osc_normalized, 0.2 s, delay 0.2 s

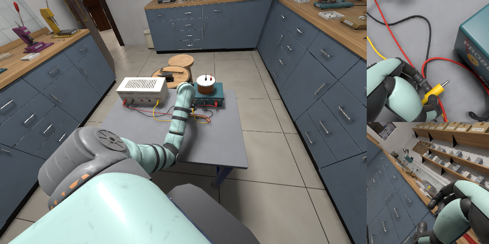R 488 -361 193, 61 8 -79, 79 -7 61, 14, tips 14 21 91, 14 58 92, 6 36 62. L 506 357 34, 50 -38 -78, 42 -67 61, 2, tips 16 -27 91, 16 -46 92, 5 -38 53. Base. Head 40 47. Camera 123 50 588, 41 44 -80, 64 -77 -9

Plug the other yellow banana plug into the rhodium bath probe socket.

[0.001, 0.003, 0.000, 0.000, 0.000, 0.000, 0.65, 0.000, 0.000, 0.000, 0.000, 0.000, 0.000, 0.000, 0.000, 0.000, 0.075, 0.061, 0.002, 0.012, -0.029, -0.021, 1.00, 0.000, 0.000, 0.000, 0.000, 0.000, 0.000, 0.000, 0.000, 0.000, 0.000, 0.000, 0.000, 0.000, 0.000]
